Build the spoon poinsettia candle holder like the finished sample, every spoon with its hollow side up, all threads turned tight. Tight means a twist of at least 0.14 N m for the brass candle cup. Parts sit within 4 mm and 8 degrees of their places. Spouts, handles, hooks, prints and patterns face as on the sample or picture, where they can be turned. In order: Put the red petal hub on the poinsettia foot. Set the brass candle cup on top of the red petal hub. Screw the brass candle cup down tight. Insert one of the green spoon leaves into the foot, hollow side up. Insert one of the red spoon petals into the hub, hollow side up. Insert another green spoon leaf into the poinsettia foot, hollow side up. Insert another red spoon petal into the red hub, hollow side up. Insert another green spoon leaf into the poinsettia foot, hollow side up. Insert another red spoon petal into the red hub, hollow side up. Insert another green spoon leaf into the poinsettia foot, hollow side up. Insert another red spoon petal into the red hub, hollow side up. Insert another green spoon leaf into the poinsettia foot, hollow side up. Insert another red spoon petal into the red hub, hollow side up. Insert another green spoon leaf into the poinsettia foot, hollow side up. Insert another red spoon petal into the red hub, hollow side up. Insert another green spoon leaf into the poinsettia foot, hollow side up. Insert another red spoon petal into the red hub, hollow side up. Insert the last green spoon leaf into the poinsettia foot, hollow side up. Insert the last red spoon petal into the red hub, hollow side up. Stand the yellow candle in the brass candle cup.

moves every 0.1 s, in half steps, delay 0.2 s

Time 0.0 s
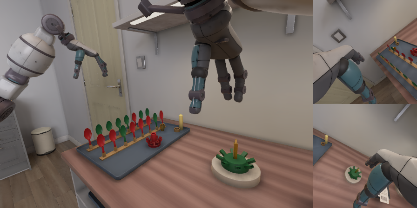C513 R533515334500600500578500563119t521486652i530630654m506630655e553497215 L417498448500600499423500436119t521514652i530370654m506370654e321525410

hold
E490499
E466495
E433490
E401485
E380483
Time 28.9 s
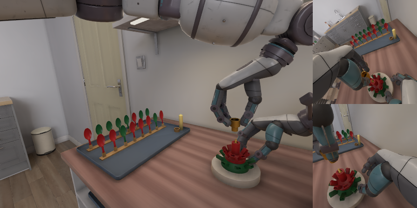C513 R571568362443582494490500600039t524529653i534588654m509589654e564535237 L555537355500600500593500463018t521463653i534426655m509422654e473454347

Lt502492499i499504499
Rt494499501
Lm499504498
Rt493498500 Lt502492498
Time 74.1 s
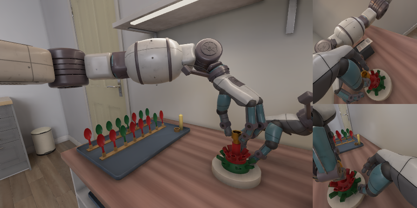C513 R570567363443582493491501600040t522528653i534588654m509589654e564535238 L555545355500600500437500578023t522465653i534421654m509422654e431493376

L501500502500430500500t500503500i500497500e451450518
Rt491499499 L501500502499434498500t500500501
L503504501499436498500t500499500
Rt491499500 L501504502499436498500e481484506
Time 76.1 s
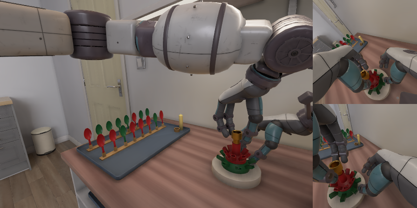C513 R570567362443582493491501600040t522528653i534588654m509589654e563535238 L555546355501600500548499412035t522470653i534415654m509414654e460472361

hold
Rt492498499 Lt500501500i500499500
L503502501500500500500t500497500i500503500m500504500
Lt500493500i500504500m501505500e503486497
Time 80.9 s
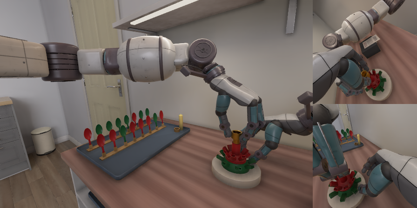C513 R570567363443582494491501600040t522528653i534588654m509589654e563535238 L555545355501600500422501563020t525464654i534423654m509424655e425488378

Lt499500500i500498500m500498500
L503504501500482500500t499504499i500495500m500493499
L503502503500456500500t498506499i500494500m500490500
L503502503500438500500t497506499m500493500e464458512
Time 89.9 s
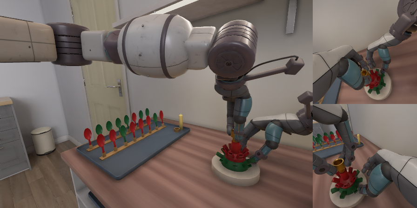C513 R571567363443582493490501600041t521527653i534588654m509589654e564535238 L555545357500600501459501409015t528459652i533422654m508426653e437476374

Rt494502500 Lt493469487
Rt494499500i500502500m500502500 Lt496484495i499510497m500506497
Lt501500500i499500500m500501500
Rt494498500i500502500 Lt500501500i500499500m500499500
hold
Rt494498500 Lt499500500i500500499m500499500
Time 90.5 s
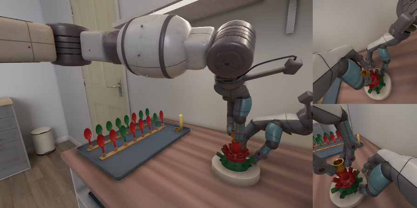C513 R571567363443582493490501600042t521527653i534590654m509591654e564535238 L555545357500600501459501409017t529461653i534421654m507425654e437476374

Rt494497500 L506502498t499501500i500499500
Lt499505500i500495500m501495500
Lt496510500i500491500m502489500
Rt494497501 Lt495508500i500494500m502488500
Lt495505500
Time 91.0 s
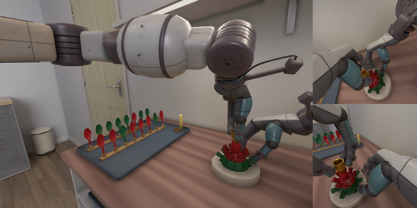C513 R571567363443582493490501600043t522527653i534590654m509591654e564535238 L556545356500600500458501409025t528464653i534417654m507420654e437476374

Rt494496501 Li500501500m501499500
hold
Rt494495500
Lm500501501
Rt495494500
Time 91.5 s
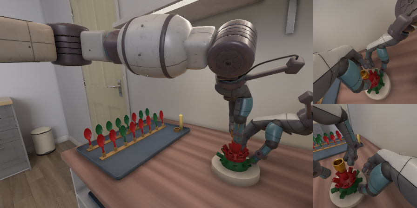C513 R571567363443582493490501600043t522527653i534590654m509591654e564535238 L556545356500600500458500409038t522471653i534413654m509413654e438476374

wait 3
R497514499 L501494502
R499500498t494494500 L503478501e498484501
R501482497505500496500 L501464502e501472497
R501460496506496487500t496495500 L497458499500498500500
R492436494507492477500t501500500 L484456488500492500500
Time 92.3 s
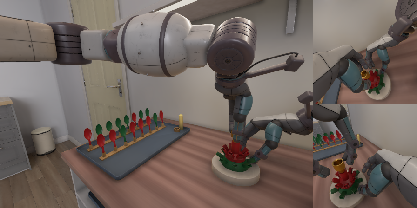C513 R571567363443582493490501600045t521525653i534590654m509591654e564535238 L556543357500600500458500409038t522471653i534413654m509413655e437474374

R475422489508488466500t504504500 L459464476501484502500
R462406485509486457500t504504500 L432464465500476500500e481478506
R450400480510484453500t503503500e535454472 L407468458500470500500e470478510
R442410477508484453500 L385476457501466502500e464484512
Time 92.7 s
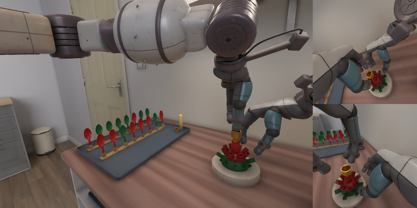C513 R569553361462592495484498599047t519523653i534590654m509591654e569528232 L550533353500600500466501406038t522471653i534413654m509413655e434468375

R442424477508486460500e516472491 L375478463501464502500e457452510
R454464481505488471500e513482487 L369490473499462503500e450408501
R474500491503492482500 L368492488499462504500e444378491
R492518496501496491500 L367496505499462504500e432392490
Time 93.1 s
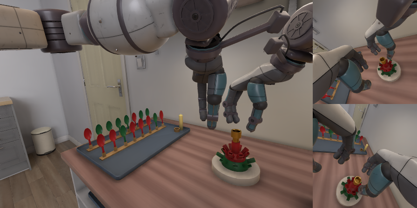C513 R559537357491600499474499596045t521525653i534590654m509591654e573523229 L529529345502600501487501401038t522471653i534413654m509413655e427463377

R497516499 L367498524499460504500e418418495
L371504542497460505500e407458505
L379508560499462503500e399496512
L390512577499462503500e392518516
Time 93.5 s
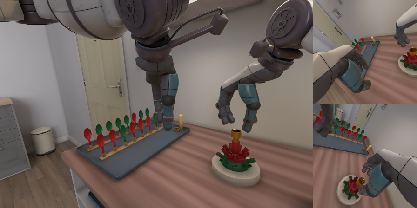C513 R556538355500600500470500595045t521525653i534590654m509591654e574522227 L501527345501600502515501401038t522471653i534413654m509413655e412442376

L401516591499462504500e397524512
L415520603501462504500e408530508
L429524611501460502500e420532505
L441530616501462502500e434528502
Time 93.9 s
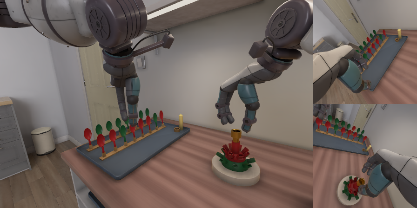C513 R556538356500600500470500595045t521525653i534590654m509591654e574522227 L475530363500600501544501410038t522471653i534413654m509413655e384445379

L450534619501462502500e454528502
L463536613503466501500e476528504
L474540596503470501500e491522505
L484544568503478501500
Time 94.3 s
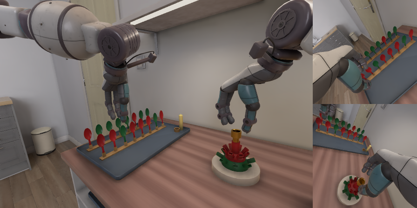C513 R556538356500600500470500595045t521525653i534590654m509591654e574522227 L464535385500600500565500424038t522471653i534413654m509413655e374450379

L494544533503486501500
L497532511
L499516503
hold
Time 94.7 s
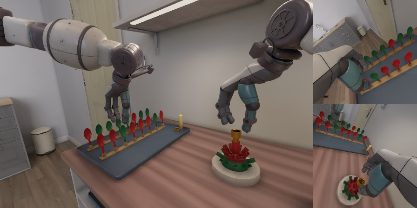C513 R556538356500600500470500595045t521525653i534590654m509591654e574522227 L460544400499600500577501436038t522471653i534413654m509413655e374455380

L500500500
hold
hold
hold
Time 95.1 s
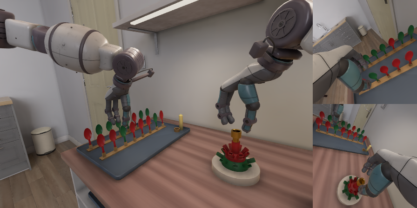C513 R556538356500600500470500595045t521525653i534590654m509591654e574522227 L460546400498600501577502437038t522471653i534413654m509413655e375456380

L499498498
hold
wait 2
R500510500t500504500i500497500m500497500
R502520499t500507500i500494500m500494500
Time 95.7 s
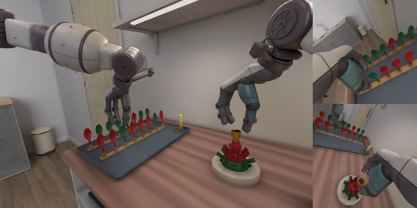C513 R556538356500600500470500595045t521525653i534590654m509591654e574522227 L460545400499600501577502437038t522471653i534413654m509413655e375456380

R501528497t500510500i500491500m500491500
R501528497t500511500i500489500m500490500
R500526500t500500499i500499500m501500500
R500520500t501509498i499496499m500496499
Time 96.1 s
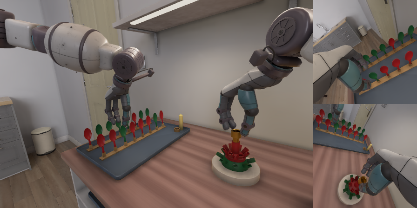C513 R556543355500600500470500595026t521535653i534581655m509581654e574524225 L460545400498600501577502437038t522471653i534413654m509413655e375456380

R500514500t502521493i499491497m499491496
Rt504533488i498484495m499484494
Rt504532488i498484495m499485494
Ri498484495
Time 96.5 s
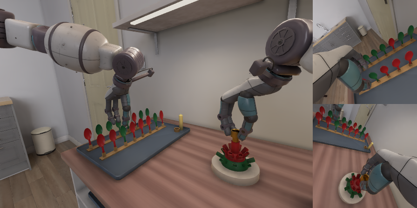C513 R556546355500600500470500595016t522541652i534578654m509578653e573526225 L460545400499600501577502437038t522471653i534413654m509413655e375456380

Rm499485494
hold
Rt503530488
hold
Rt503528489i497486495m500487495
hold
Rt503526490 L501502502m500503500
Rm500487495 L502510508t499497501i500503501m500506500
L504518513m500506500
L505526515497500499500t500496500i500504500m500506499
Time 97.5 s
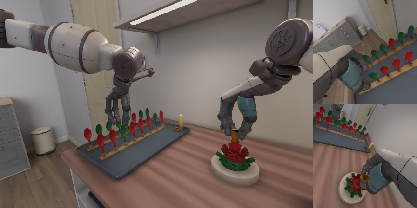C513 R556546355500600500470500595016t522541652i534578654m509578654e573526225 L460546400499600501577502437035t522471653i534414654m509416655e375456381

L504528513t500495500i500506500m500506500
L504528511t500495500i500506500m500505500
L503528510500500500500t500496500i500506500m500505500e513504502
L502528506t500495500i500506500m500506500
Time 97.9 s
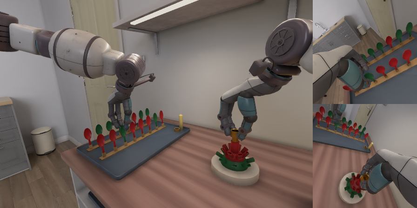C513 R556546355500600500470500595016t522541652i534578654m509578654e573526225 L461551403499600500577501437024t522466653i534419655m509423655e376458381

Rt502525491m499488495 L501524504t500495500i500506500m500505500
L499516503498500501500t500495500i500506500m500506500
Lt500495500i500506500m500506500
Lt500495500i500506500m500506500
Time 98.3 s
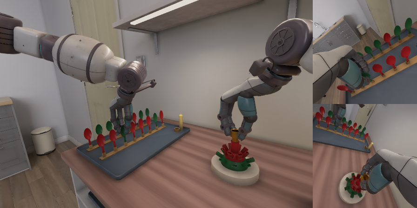C513 R556546355500600500470500595016t522541652i534578654m509578654e573525225 L461557404499600500577501437012t522460653i534427655m509429655e378460382

Lt500495500i500506500
Lt499495500
Lt499495500
Lt500498499i499502499m500502499
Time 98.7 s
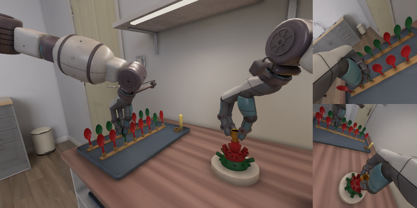C513 R556546355500600500470500595016t522541652i534578654m508578654e573526225 L461557404498600499577500437000t522454654i534435655m509436655e378460382

Lt501495498i499504498m499504498
Lt501490497i498506498m499507497
Lt501488496i499506498m499507497
hold
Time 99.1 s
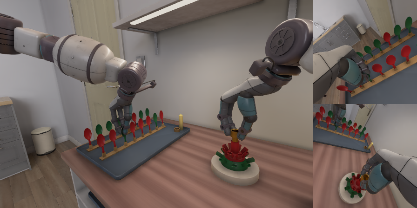C513 R556546355500600500470500595016t522541652i534578654m508578654e573526225 L461557404498600499577500437000t522452653i534436654m509436655e378460382

Lt501488496i499506498
R500500500 Li498506498m499507497
R500490500
R500480500
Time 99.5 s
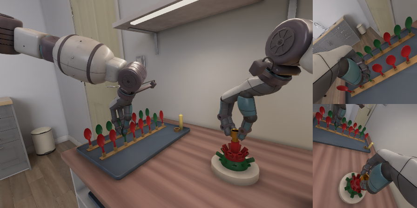C513 R556546355500600500470500595016t522541652i534578654m508578654e573525225 L461557404498600499577501437000t522451653i534437655m509437655e378460382

R497478503500504500500
R491480505502510499500
R485484507502514499500
R482486510500518500500
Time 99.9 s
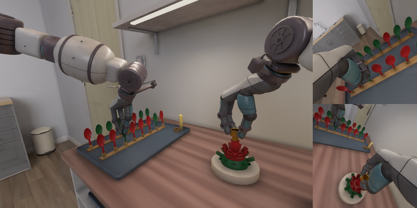C513 R556544356500600500473500596016t522541652i534578654m508578654e573525225 L461557404498600499577501437000t522451653i534437655m509437655e378460382

R477480514500522500500
R475482514502526499500 L499498498
R475484514502528499500 L499484498
R473490513500528500500 L499468498
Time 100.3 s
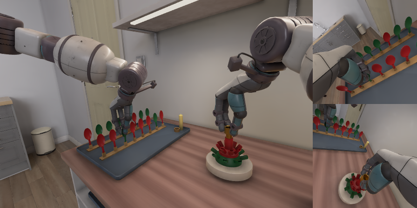C513 R552543359500600499486501599016t522541652i534578654m508578654e573525227 L461557404498600499577501437000t522451653i534437655m509437655e378460382

R471490514500528500500 L500454500499502496500
R471490514502528499500 L504450499494504494500
R473490515502528499500 L522450503486506488500e484484495
R473490515500526500500t502524491i498487496m500488495 L549452507479510481500e492484496
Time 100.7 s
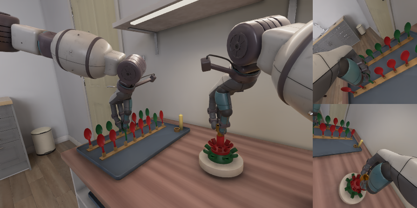C513 R547543362499600500508501600016t522541652i534577654m508578654e571526231 L461550404500600498577499436000t522451653i534437655m509438655e376459381

R478490511499522498500 L577468511473514475500t501487495i498507497m499507496e511496501
R484490509501518497500 L598484511467518471500t501485495m499508496e529510505
R487492506502514499500t502523491 L608502509465518469500t501483494i498508497m499508495e540520508
R491492505500508500500t502523492 L614514508464518467500e547534510
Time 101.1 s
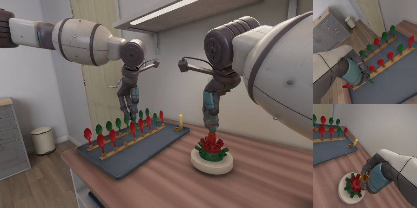C513 R541543365500600500527500596017t522541652i534578654m509579654e567528237 L478541406516596477567472431000t522451653i533437655m509438654e377457381

R494490502499504498500 L613524504466518465500t501484494e549540509
R497490499 L609530499466518465500
R497502497500500500500t502522492m500489495 L604540490466516467500
R499506498 L598542485469516468500
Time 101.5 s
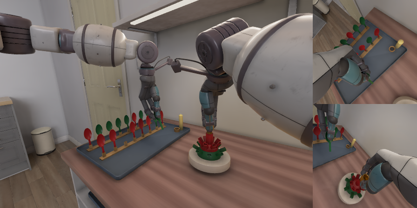C513 R540543366500600500531500595017t522541652i534578654m509579654e567528239 L500544406530583453550444434000t522451653i534437655m509438654e386462382

R499512498t502521493i497488496e500504494 L579546477472514471500
R499508498e502502493 L558542471478510478500
R497504499m499490496e501502496 L534534470487506485500
Re499504498 L519526473493502492500
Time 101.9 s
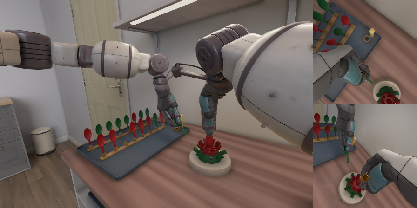C513 R540545366500600500531500595017t522540652i533577654m509578654e566529238 L519552402538563432529422444000t522451653i534437655m509438654e398475383

R499504498t502522492 L508514485
Rt503523491m500489495
L500500500
Rt503525491i498486495m500488495
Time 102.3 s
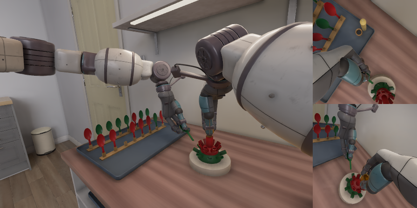C513 R540545366500600500531500595017t521541652i533578654m509578654e566529238 L523556397540558429524418448000t522451653i534437655m509438654e401481383

Rt503527490i498485495m499487495 L501500497
L506502494501500496500
L511506490501500491500
L512508486501500491500
L512510484501500491500
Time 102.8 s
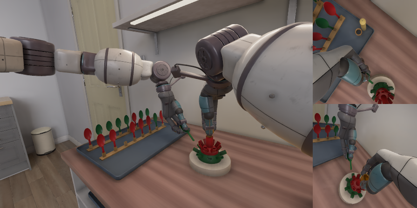C513 R540546366500600500531500595016t521541652i533577654m508578654e566529238 L524557396541557429522418447000t522451653i534437655m509438654e400481383

L512510484
L509510482e502498499
L510510484
L510512480
